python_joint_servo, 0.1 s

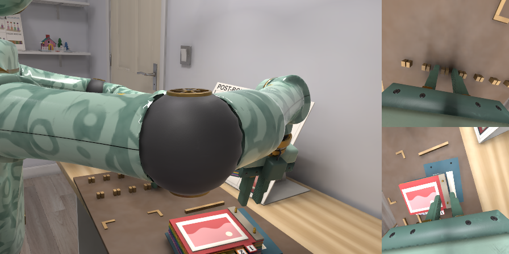R joints 112 65 -98 98 -103 95 -78, 527 -329 116, 4 27 -96, 99 -16 0, 22. L joints 91 10 -86 88 -138 111 -52, 499 -11 24, 0 0 -100, -100 6 0, 30. Torso joints 221. Camera 111 -741 401, 53 81 -25, 84 -54 5
right.servo_j([1.954, 1.142, -1.702, 1.709, -1.802, 1.660, -1.363])
right.gripper.move(0.022)
left.servo_j([1.589, 0.168, -1.503, 1.534, -2.416, 1.937, -0.906])
left.gripper.move(0.030)
torso.move(0.221)

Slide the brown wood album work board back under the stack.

right.servo_j([1.954, 1.143, -1.703, 1.710, -1.802, 1.660, -1.362])
left.servo_j([1.591, 0.168, -1.503, 1.537, -2.416, 1.939, -0.904])
left.gripper.move(0.002)
